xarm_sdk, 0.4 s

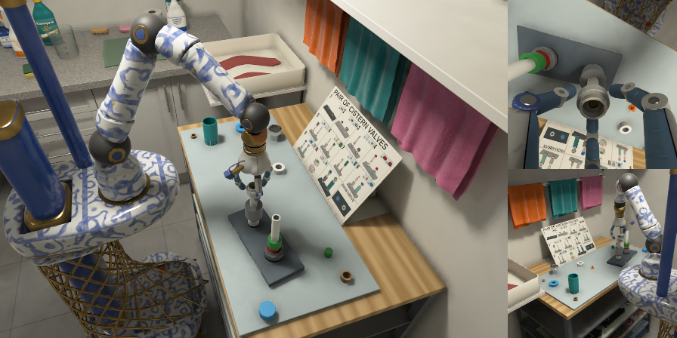R 428 -192 1039, 0 -1 -100, 11 99 -1, 51, tips 0 -33 146, 30 17 146, -29 17 146. Base. Camera 195 -873 1815, 23 68 -70, 95 -32 0
arm.set_servo_cartesian([427.6, -192.5, 1038.7, -179.5, -0.2, 173.9])
arm.set_gripper_position(306)
arm.move_thumb(0.0, -33.2, 146.1)
arm.move_index(29.7, 16.9, 146.4)
arm.move_middle(-29.0, 16.8, 146.4)
base.move(0.0, 0.0, 0.0)

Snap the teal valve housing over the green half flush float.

arm.set_servo_cartesian([427.1, -185.2, 1082.3, -179.5, -0.2, 173.9])
arm.set_gripper_position(340)
arm.move_thumb(0.0, -36.2, 146.1)
arm.move_index(31.6, 18.7, 146.4)
arm.move_middle(-31.7, 18.0, 146.5)
base.move(0.0, -0.1, 0.0)
